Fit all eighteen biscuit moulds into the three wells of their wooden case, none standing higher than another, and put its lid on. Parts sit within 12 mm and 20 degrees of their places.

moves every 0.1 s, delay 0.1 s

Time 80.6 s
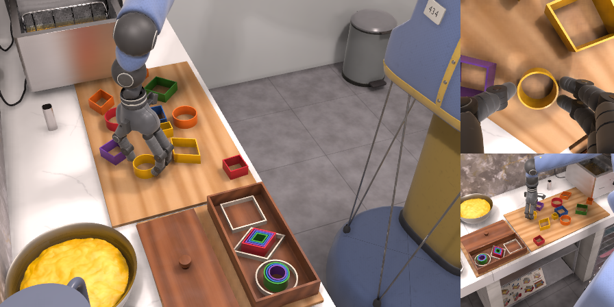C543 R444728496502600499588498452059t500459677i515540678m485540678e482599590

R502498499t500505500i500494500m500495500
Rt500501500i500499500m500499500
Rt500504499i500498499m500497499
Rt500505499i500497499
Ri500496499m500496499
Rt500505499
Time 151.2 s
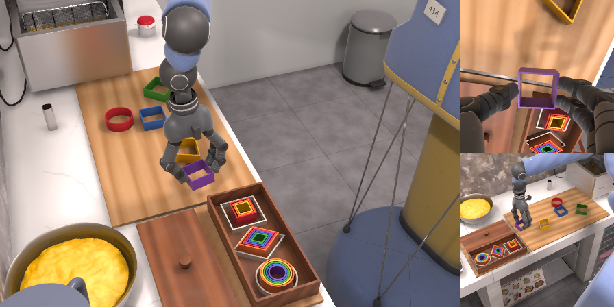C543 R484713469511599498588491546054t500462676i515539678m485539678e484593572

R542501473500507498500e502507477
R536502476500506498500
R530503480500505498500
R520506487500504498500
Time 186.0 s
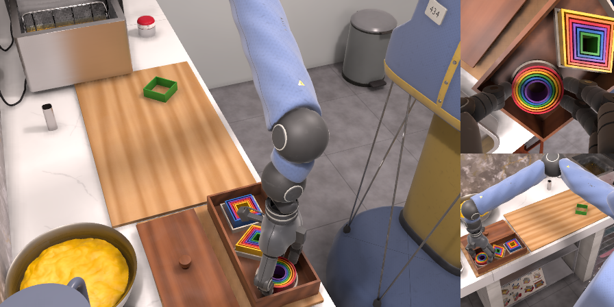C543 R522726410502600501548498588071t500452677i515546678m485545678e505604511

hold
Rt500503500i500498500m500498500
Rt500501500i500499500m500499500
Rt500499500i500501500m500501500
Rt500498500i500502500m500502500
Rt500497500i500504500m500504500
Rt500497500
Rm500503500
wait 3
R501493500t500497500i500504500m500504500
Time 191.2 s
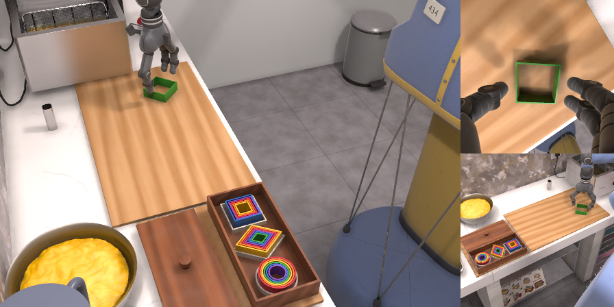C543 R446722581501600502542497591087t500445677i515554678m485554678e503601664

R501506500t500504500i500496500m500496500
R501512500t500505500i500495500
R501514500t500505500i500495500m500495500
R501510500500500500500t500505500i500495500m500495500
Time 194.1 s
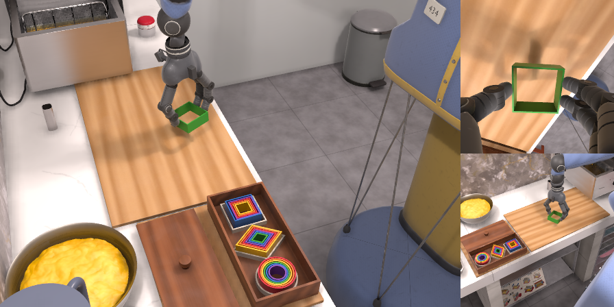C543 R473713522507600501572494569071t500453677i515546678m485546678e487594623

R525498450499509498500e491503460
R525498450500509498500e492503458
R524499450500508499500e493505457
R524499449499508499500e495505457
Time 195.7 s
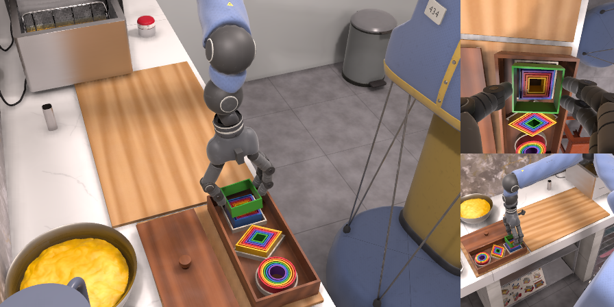C543 R504716457514599497593488535071t500453677i515546678m485546678e484601563

hold
hold
R501499499
R502499498
R502499498499500500500
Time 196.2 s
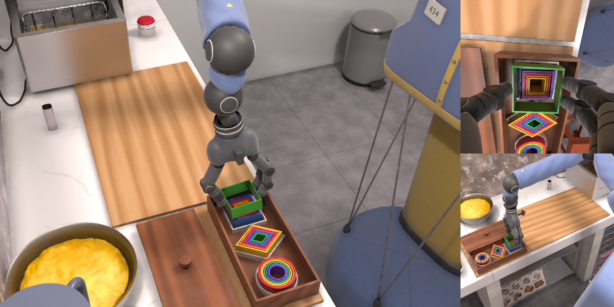C543 R504717456514599497593488535071t500453677i515546678m485546678e484601563

R502500498
R503502499
R505504498500500501500
R506505497501501503500
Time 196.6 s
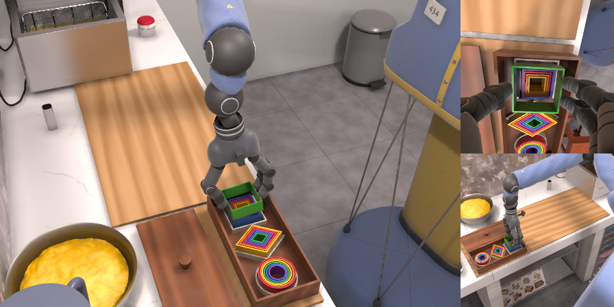C543 R505717456514599496593489535071t500453677i515546678m485546678e484602563

R506505497502500504500
R504507498503500506500
R502508500503500508500
R501505500502500506500
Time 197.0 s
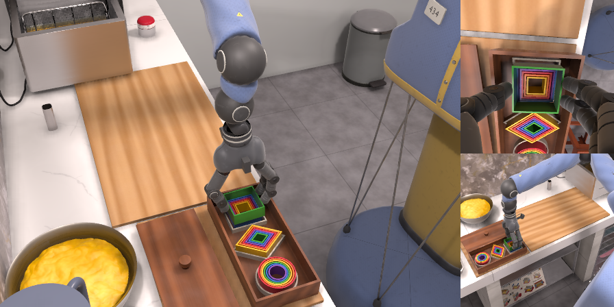C543 R506721455505600500594495534071t500453677i515546678m485546678e485601557

hold
R501499501
hold
hold
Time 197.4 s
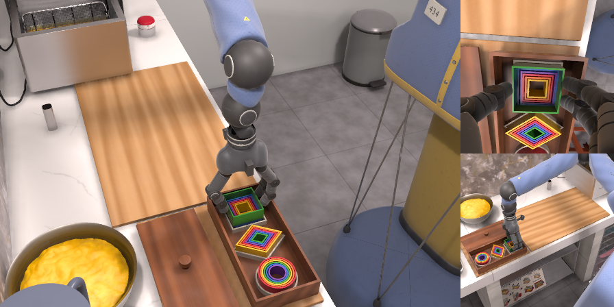C543 R506722455503600500594497534071t500453677i515546678m485546678e485601556

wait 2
R501499499
Re501499497
hold
R502499500
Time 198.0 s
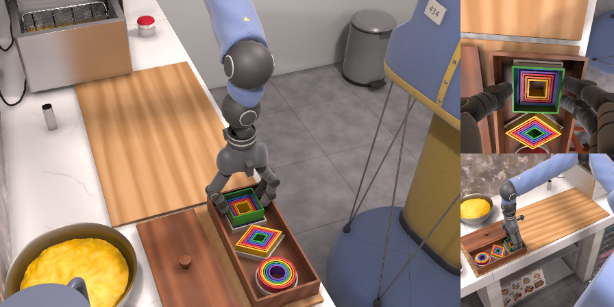C543 R506722455503600500594497534071t500453677i515546678m485546678e486600555

hold
hold
R502499499501500500500
R502501499
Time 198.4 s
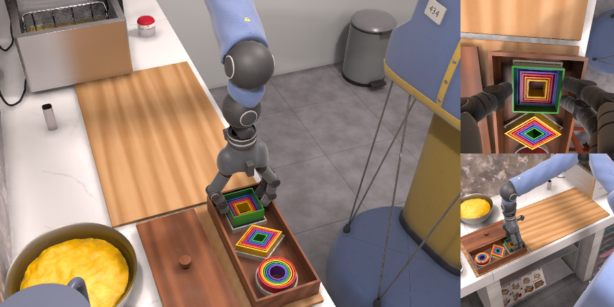C543 R506722455503600500594497534071t500453677i515546678m485546678e486600555

R502502499
R501503499
R501504500
R502505500
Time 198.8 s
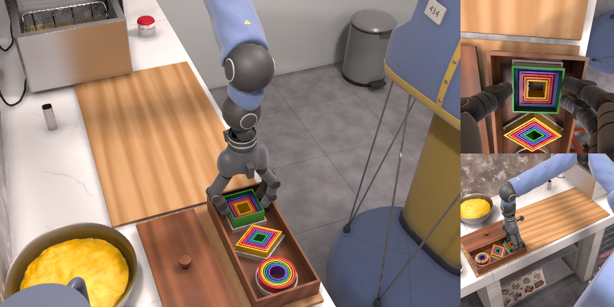C543 R506724455503600501594496534071t500453677i515546678m485546678e486602554

R502503500
R501501499
hold
hold
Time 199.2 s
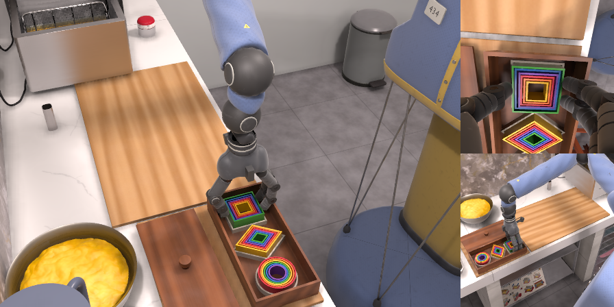C543 R506725455503600501594496534071t500453677i515546678m485546678e485602554

R502499500
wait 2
Rt500503500i500498500m500498500
Rt500501500i500499500m500499500
Rt500499500i500501500m500501500
Rt500498500i500502500m500502500
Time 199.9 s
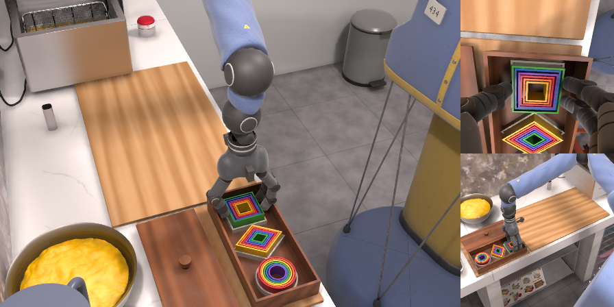C543 R506725455503600501594496534072t500452677i515546678m485546678e485603554

Rt500497500i500504500m500504500
Ri500503500m500503500
Rm500503500
Ri500502500m500503500
Ri500503500
Rt500498500
Rm500504500
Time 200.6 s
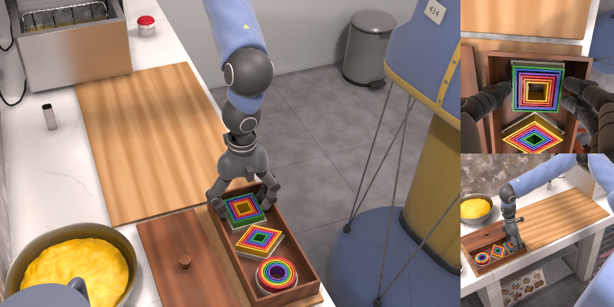C543 R506725455504600501594496534076t500450677i515548678m485548678e485602554

Ri500503500
hold
R501498500i500504500m500505500
R501494500t500497500
R501489499i500504500
R498483495i500501500e505482496
R492479490t500500499i500499500m500499500e510470490
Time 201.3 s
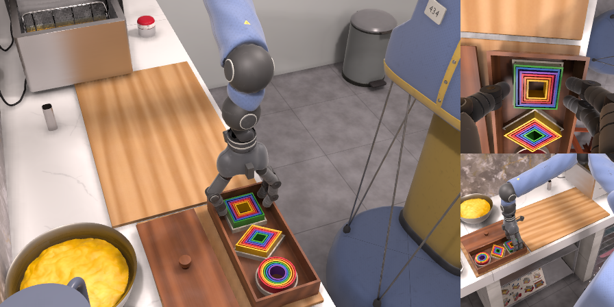C543 R506723455504600501594496534082t500448677i515552678m485552678e486601555

R482482478t500501500i500498500m500497500e511478482
R473490468e510495473
R469497463
R468498462
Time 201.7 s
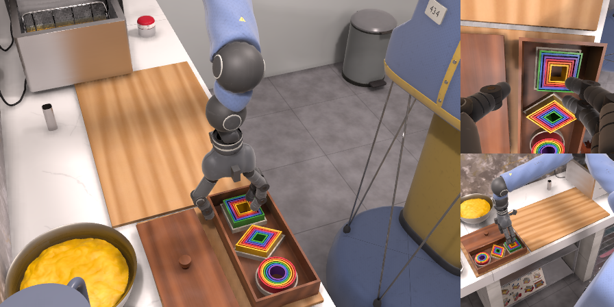C543 R497717445504600501594496534079t500449676i515551678m485550678e490593547

R468498462
R469498463499499502500
R471499465
R474500469
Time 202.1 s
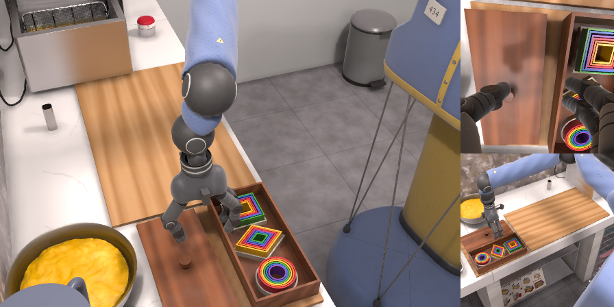C543 R481717427504600501594496535079t500449677i515550678m485550678e496596529

R478501474e515509467
R483502479
R490503486
R496503494
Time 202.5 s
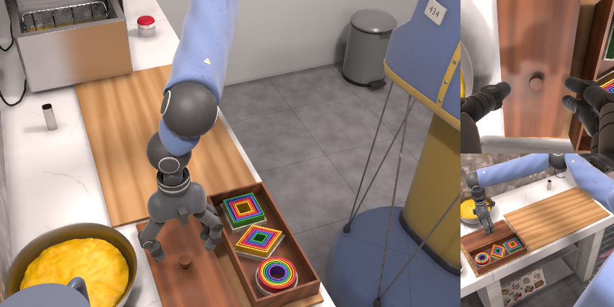C543 R473718418503600501594496535079t500449677i515550678m485550678e501599519

R499501498
hold
hold
hold
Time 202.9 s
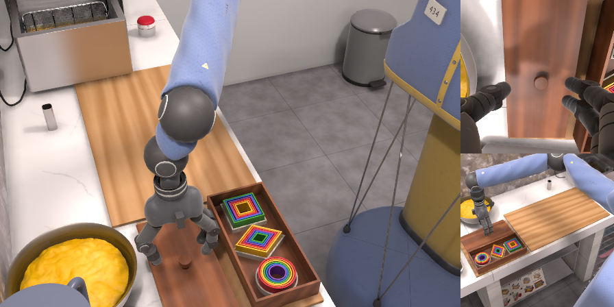C543 R473719418503600501594497535079t500449677i515550678m485550678e501600518

R502502500t500508500i500492500m500492500
R502505500t500512500i500488500m500488500
R503510500500499500500t500512500i500488500m500488500
R503514500t500512500i500488500m500488500
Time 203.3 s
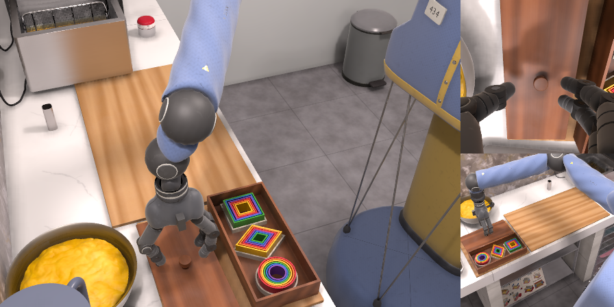C543 R473720418503600501594497535062t500458677i515542678m485542678e501600518

R503515500500499500500t500512500i500488500m500488500
R502512500t500503499i500497499m500497499
R502507500t500511497i500491498m500491498
R502504500t500502500i500498500m500498500
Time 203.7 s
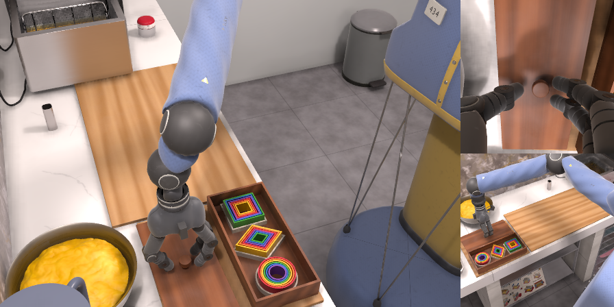C543 R473727418503600501593497536041t500468676i515532678m485531678e501604518

Rt500511498i500491499m500491499
Rt500499502i500499501m500499501
Rt500505499i500496499m500496499
Rt500496502i500502501m500502501
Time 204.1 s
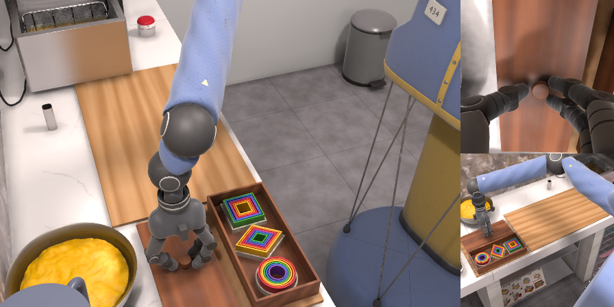C543 R473727418503600501593497536028t500475676i515526678m485525678e500605518

Rt500502501i500497501m500497501
Rt500503501i500497501m500497501
Rt500505500i500495500m500495500
Rt500505500i500494500m500494500
Rt500505500i500494500m500495500
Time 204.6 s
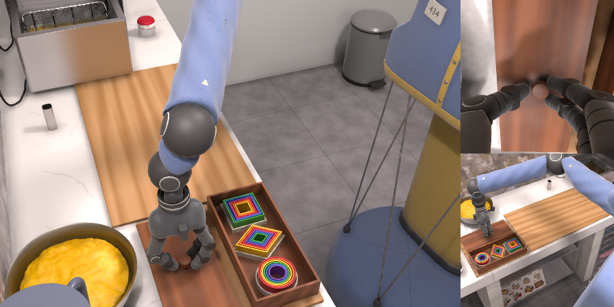C543 R473727418503600501593497536021t500479677i515522678m485521678e500605518

Rt500505500i500500499m500495500
Rt500504499i500496499m500497499
R501499500t500513494i500489496m500490496
Rt500517492i500484494m500486494
Ri500485495m500487495
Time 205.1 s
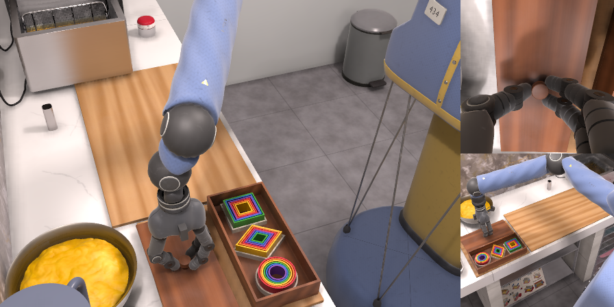C543 R473727418503600501593497536014t500482676i515520678m485518678e500605518

Rt500516493i500485495m500487495
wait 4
R501498500
hold
hold
R501494500
R501490500
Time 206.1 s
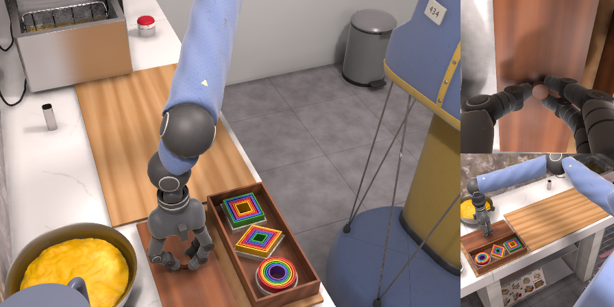C543 R473728418503600501593497536014t500482676i515519678m485517678e500605518

R502482500
R502475500t500517492i500484494m500486495
R504466500t500520491i500483493m500484494
R508464502t500522490i500481493m500483493
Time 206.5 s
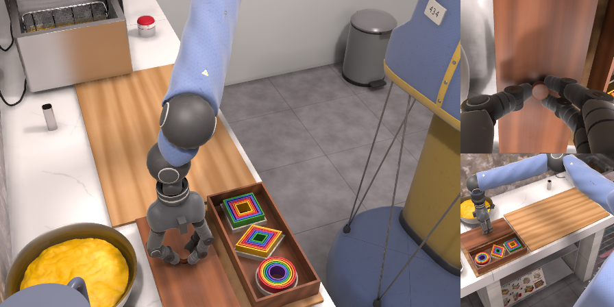C543 R473720418503600501593497536013t500482676i515519678m485517678e501599519

R521470507501500501500t500523489i500480492m500482493
R537482513501500502500e498482512
R545492516501500502500
R547496515501501502500
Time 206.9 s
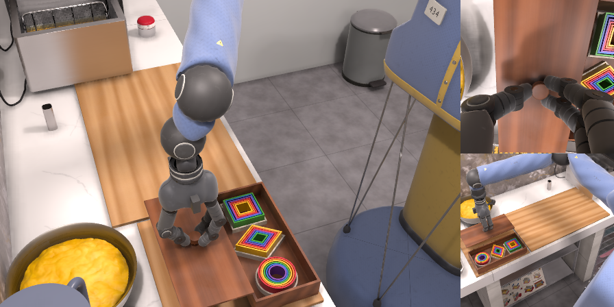C543 R482710421501600501593499536013t500483676i515519678m485517678e500592524

R546498515501501502500
R545499514501501502500
R540499513501500502500
R534500511501500501500e505489497
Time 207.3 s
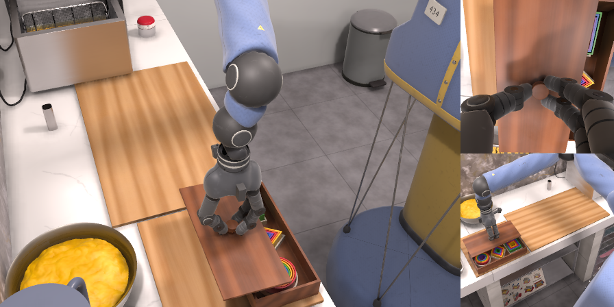C543 R501709427497600502594502535013t500483676i515519678m485517678e498589529

R527501508501500501500e509483494
R521502506e507489494
R512503504501501500500e503499496
R506504502
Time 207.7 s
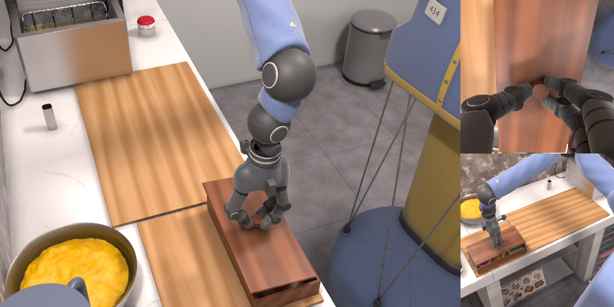C543 R513711431495600503594504535013t500483676i515519678m485517678e501583528

hold
hold
hold
hold
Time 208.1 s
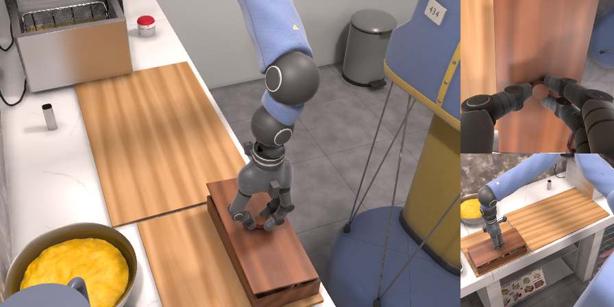C543 R514712432495600503594504534013t500483676i515519678m485517678e501584528

R501501499501499499500
R501504499
R501505499501499499500
R502504500
R504502499
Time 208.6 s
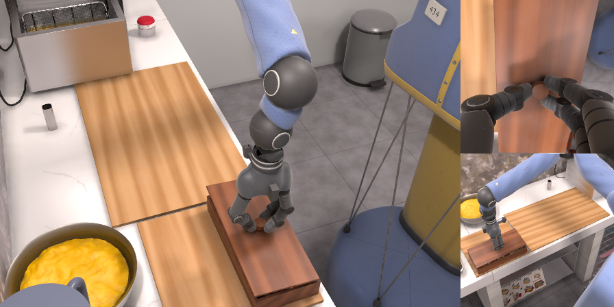C543 R513714431496600504593502536013t500483676i515519678m485517678e501585527

R504502499500500499500
R502503499500500497500
R500504499500500496500
R499504499499501496500
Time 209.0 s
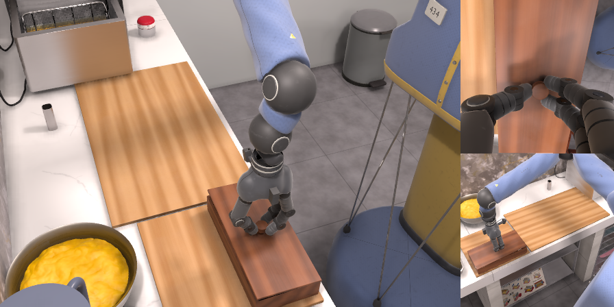C543 R514716431499600504593500536013t500483676i515519678m485517678e500587527

R499504500499500496500
R500503500500500497500
hold
hold
